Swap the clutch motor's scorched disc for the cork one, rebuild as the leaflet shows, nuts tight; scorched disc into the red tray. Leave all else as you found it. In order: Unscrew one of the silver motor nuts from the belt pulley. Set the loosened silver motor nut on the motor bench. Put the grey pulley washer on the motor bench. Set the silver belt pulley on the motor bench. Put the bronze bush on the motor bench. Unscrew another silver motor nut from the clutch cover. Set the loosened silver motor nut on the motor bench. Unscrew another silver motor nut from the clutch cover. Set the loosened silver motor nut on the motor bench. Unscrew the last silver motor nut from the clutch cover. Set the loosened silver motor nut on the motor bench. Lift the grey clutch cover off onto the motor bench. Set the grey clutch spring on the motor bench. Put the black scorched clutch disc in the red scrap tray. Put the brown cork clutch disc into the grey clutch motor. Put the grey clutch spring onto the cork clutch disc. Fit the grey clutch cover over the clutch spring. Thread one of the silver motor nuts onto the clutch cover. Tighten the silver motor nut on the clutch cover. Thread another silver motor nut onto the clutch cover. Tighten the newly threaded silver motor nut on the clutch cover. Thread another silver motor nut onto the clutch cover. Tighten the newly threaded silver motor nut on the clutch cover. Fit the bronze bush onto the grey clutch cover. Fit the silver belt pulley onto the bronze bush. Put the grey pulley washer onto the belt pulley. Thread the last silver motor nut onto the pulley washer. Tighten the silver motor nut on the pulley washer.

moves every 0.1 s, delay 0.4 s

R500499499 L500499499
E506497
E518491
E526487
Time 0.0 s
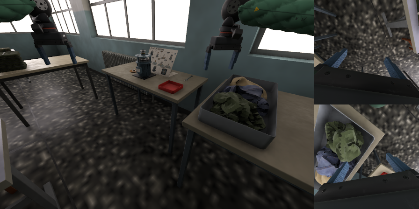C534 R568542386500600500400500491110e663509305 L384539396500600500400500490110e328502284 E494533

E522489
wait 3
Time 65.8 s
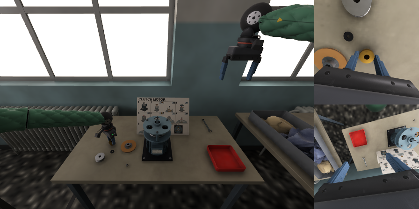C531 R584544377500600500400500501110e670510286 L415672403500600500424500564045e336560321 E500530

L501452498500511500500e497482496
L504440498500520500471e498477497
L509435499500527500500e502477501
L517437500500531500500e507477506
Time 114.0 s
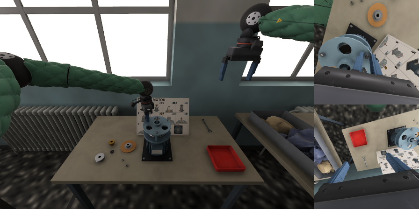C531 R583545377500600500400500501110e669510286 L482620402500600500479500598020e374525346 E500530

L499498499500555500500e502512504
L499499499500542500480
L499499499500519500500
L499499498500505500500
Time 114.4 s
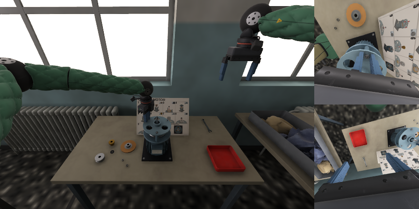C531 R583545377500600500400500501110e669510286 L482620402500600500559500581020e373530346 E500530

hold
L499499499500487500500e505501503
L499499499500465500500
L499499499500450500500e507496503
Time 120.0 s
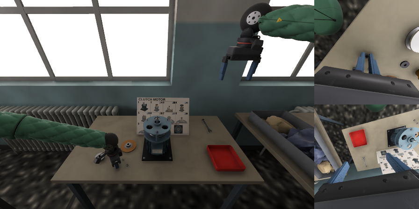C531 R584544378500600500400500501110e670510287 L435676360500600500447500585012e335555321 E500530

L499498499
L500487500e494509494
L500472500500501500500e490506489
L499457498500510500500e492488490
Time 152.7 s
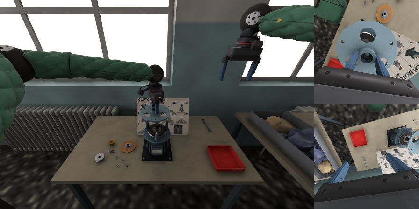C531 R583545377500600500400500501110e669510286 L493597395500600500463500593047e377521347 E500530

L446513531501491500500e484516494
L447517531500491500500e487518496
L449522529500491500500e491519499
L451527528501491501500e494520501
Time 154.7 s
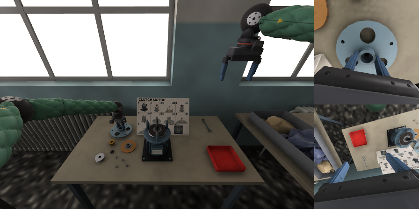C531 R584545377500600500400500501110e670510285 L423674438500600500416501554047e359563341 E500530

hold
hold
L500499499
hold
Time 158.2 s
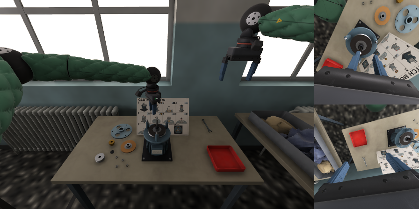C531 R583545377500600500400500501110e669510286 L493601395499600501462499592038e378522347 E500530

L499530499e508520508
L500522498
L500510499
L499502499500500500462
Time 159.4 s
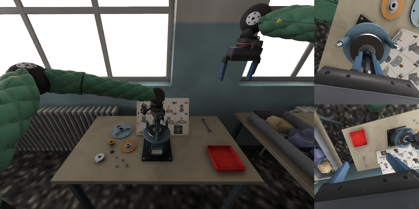C531 R583545377500600500400500501110e669510286 L498626392500600500468500595024e382535352 E500530

hold
L498498499
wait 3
L499485499
L499472499
L499464498e502487498
L499461498e502484497
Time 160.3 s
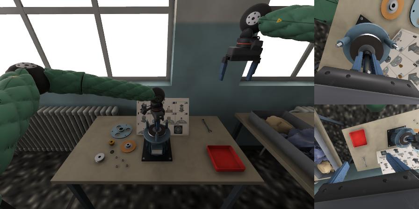C531 R583545377500600500400500501110e669510286 L497626392500600500468500595024e382535352 E500530

L499459498e503484497
L497462498e502487497
L490466496500498500500e494489494
L480472492500496500500e485491490
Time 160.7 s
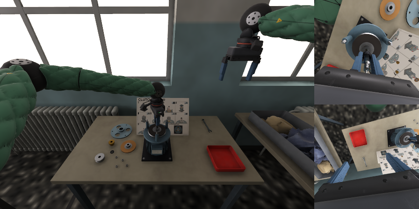C531 R583545377500600500400500501110e669510286 L497617392500600500468500595024e381530351 E500530

L467487487500496500500e475497486
L457499484500496500500
L452507481500496500500
L452510481500496500500e463512479
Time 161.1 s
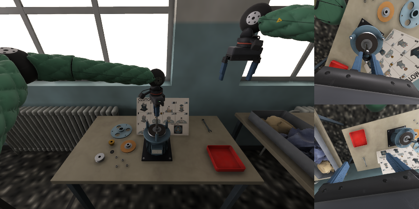C531 R583544377500600500400500501110e669510286 L497602392500600500468500595024e379522347 E500530

L452513481499496500500e464511477
L454513482499496501500e465512476
L454516481500496501500e466515475
L455518482500496500500e467517474
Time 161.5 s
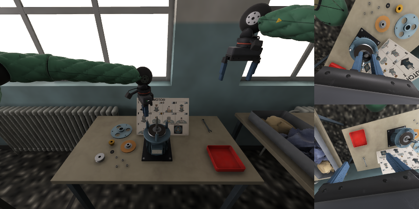C531 R583545377500600500400500501110e669510286 L479599386500600501461500592024e363522338 E500530

L455522482500496500500e468518473
L457525483500496500500e471520474
L460529484500496500500e475520476
L463533485500496500500
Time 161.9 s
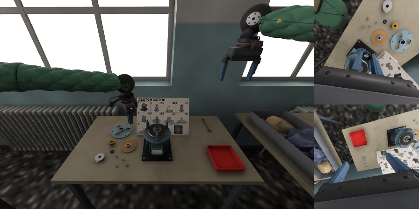C531 R584545377500600500400500501110e670510286 L459605378500600500456500590024e346526326 E500530

L467537487500496501500
L471540488500496501500
L476542490500496500500e489520489
L480545491500496500500e493518494
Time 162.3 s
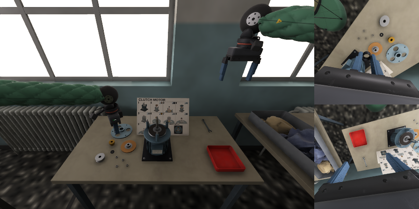C531 R584545377500600500400500501110e670510287 L440617371501600500450500587024e331534313 E500530

L485547494500496500500e497519500
L489548496500496500500e502521506
L494550497500496500500e505520511
L497549497501496500500e508520514
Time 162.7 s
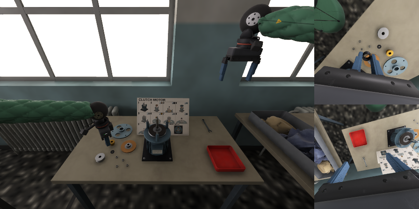C531 R584545378500600500400500501110e670510287 L427635366500600500445500583024e323544304 E500530

L499545498501497500500e508520514
L500538499e510518515
L500525499e508511513
L500513499e506507508
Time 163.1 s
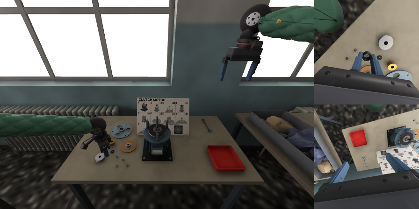C531 R584545378500600500400500501110e670510287 L422657365500600499440501580024e323552305 E500530

L500504499
hold
hold
hold
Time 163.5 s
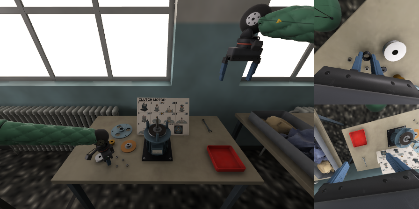C531 R584545378500600500400500501110e670510287 L422673364500600500438500578024e326559309 E500530

R489505501498512500500 L500500499500499500514
R476513503495524501460
R462521505494528501460
R454527507494528502460e473489534
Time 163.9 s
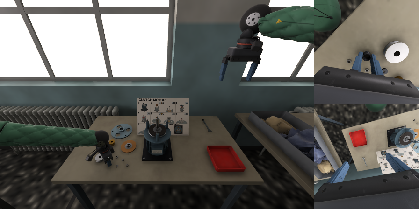C531 R584545378500600500400500501110e670510287 L422676364500600500438500578024e326560309 E500530

R449529507494528503460e471490535
R449528507495528503461e471494535 L500496499
R450529507495528504500e472498535 L500486499
R450529507496528505500e473500533 L500475499500503500500
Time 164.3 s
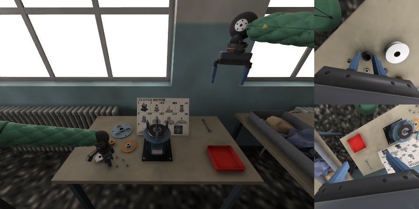C531 R574551379498600494404500529107e665508294 L422676364500600500437500578038e326560309 E500530

R449531507496528506500e472502533 L501463499499514502500
R449530507497528506500e472503531 L503457501498526505510
R449530508498529507500e472503529 L509459510497538507500
R450530508499528507500e472504528 L515467518497546509500
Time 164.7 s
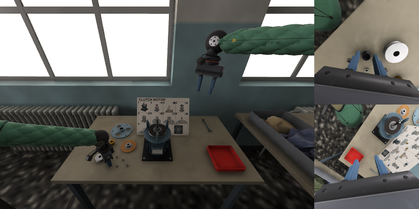C531 R552564383490599488425501567046e654504307 L422674364500600500437500578038e326559308 E500530

R450531509499528507500e470503528 L521477526499549510500
R450530508500528507500e468501527 L524486532501550509500
R452532507501528507500e466499525 L525492534503549509500
R455535505501528508500e464497524 L526496534504550509500
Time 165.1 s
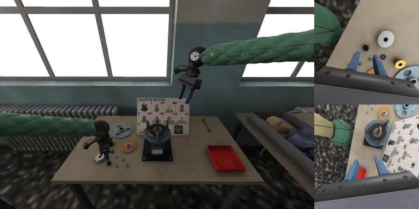C531 R530578387477597489460501592046e643503319 L424658366494600499469500595039e327550310 E500530

R470536503502525507500 L525503533506549507500
R484538501502522506500e480507516 L526508533508550506500e517515518
R494538500502513504500e492523517 L522517528509550505500e507524510
R500536500e495528517 L517524521509548503500e501519504
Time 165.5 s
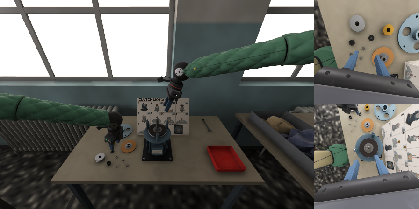C531 R507593391466594500503501600046e629501328 L433651379482598509544500590048e341541324 E500530

R501535499501501500500e496529517 L510523511508542501500e491523495
R501534498e501539517 L504519503507534500500e484528488
R501531498 L500511499505520499500e490520492
R501525499 Le497509498
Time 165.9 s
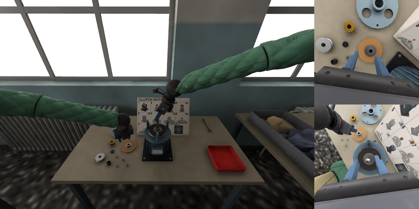C531 R498610392461591513533501594046e621502335 L444656394488594531594500535048e348544332 E500530

R501515499
R502507498500500500460
R502500499500500500460
R501499499500500500460
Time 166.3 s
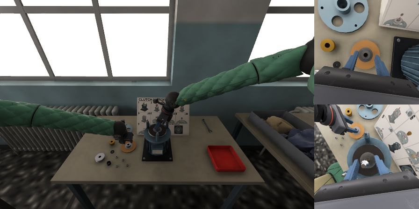C531 R498624392461591514534500594046e621513339 L446664397504591541599501487048e343552328 E500530

R500499499500500500468
hold
hold
hold
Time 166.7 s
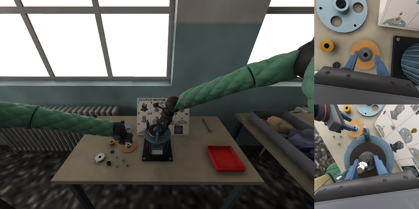C531 R498630392461591514534500594043e620515341 L447664397506591542599500485048e343553327 E500530

hold
L502498499
hold
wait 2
R500486498
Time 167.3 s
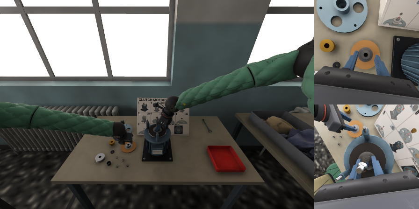C531 R498630392461591514534500594030e620515341 L446664397506591542599500486048e343553327 E500530

R500473498
R501463498 L501498499
R501460498
R501459498
R500459498e504492493
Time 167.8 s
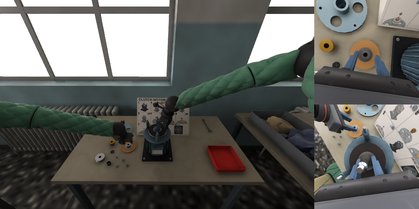C531 R498630392461591514534500594030e620515340 L447664397506591542599500486048e343553327 E500530

R501459498e503490493
R504460498500501501500e505491492
R517469496500504501500e514495488
R531482494500505500500e523500484
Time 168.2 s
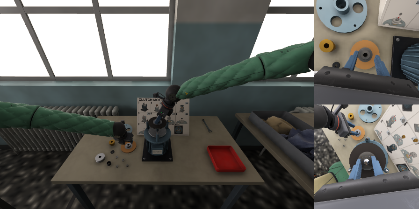C531 R498612392461591514534500594030e624509336 L447664397506591542599500486048e343553327 E500530

R541492493501506500500
R547501491500506500500
R547505490500506500500e532511478
R547507490500506500500e535521478
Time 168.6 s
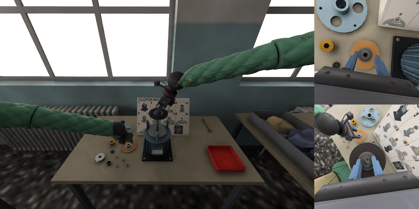C531 R500597392461591514535500594030e629502329 L447664397506591542599500486048e343553327 E500530

R547507490500506500500e539532478
R549508491500506500500e537532476
R548508490500506500500e537537474
R547509490500506499500e534535473
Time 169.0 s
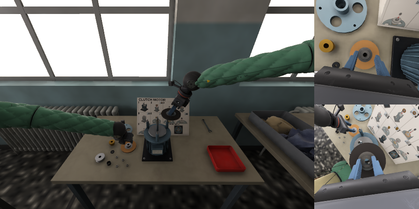C531 R520596388462591519544500590030e644504317 L447664397506591542599500486048e342553328 E500530

R547511490500506499500e528526472
R545511491500506500500e527529471
R544513490500506500500e526535471
R544515490500506500500e521528471
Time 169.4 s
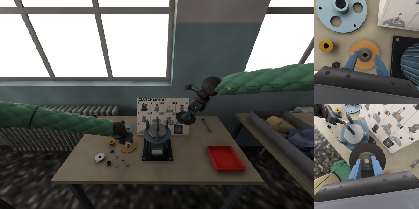C531 R540600384464591522552500585030e662517304 L447664397506591542599500486048e342553328 E500530

R544516491500506500500
R543518491500506500500
R541521491500506499500e515530473
R540524491500506499500
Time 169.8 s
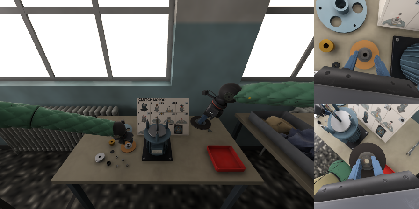C531 R561606380466591525560500580030e676531288 L446664397506591542599500486048e342553328 E500530

R537526492500506500500
R535528493500506500500
R531531493500506500500
R528535493500506500500
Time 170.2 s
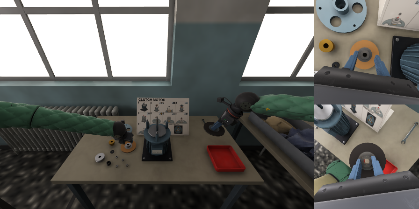C531 R580615377469591528567500574030e685543272 L446664398506591542599500486048e342553328 E500530

R525539494500506499500
R520541495500506499500e500505501
R514543496500506500500e498503509
R509542497501505500500
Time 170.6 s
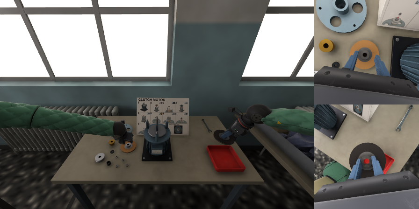C531 R594627374471591530573500569030e689552260 L446664398506591542599500486048e342553328 E500530

R504538498e497508516
R501530498500501500500e497511515 Le504503504
R500516498e497507511
Re497503508
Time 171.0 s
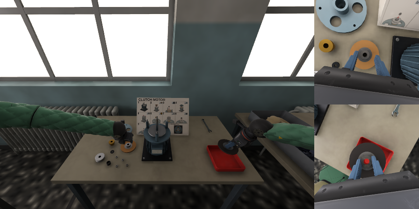C531 R605647372474591533579500561030e689556257 L446664398506591542599500486048e342553328 E500530

hold
hold
hold
hold
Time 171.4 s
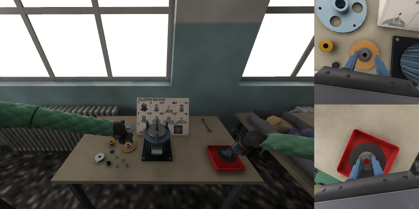C531 R606662372475591534581500559030e689560260 L446664398506591542599500486048e342553328 E500530

R498497499
R498496499
hold
hold
hold
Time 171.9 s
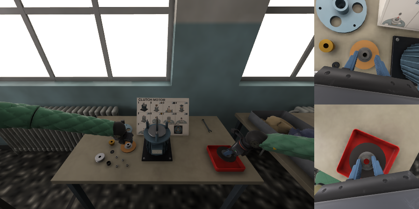C531 R606662372475591534581500559030e689560260 L446664398506591542599500486048e342553328 E500530

R498507498
R497516498
R497521498
R498520498
R498515498e496508512
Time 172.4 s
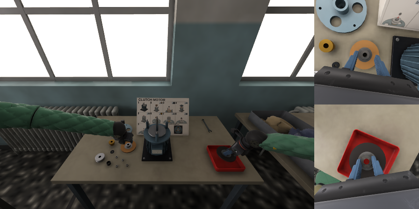C531 R606661372475591534581500559030e689560260 L446664398506591542599500486048e342553328 E500530

R499508498e498508507
hold
hold
hold
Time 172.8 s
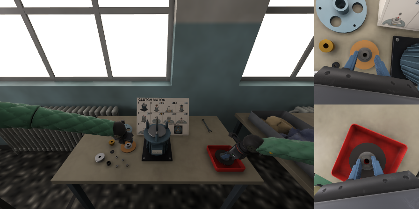C531 R605670372475591534581500559030e688562264 L446664398506591542599500486048e342553328 E500530

hold
R499499499500500500517 L499508500
L499517500
L499520500
